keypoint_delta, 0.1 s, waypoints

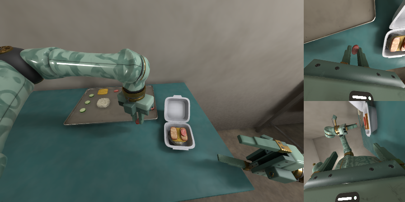R 229 299 124, -96 -1 27, -1 100 0, 110. L -54 316 250, -1 100 0, 91 1 -42, 19. Base. Head 17 41. Camera 400, 0 66 75, 100 0 0

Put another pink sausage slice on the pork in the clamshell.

R500500501500500500499500498 L600499479502500511505501490 B500500500 E499500
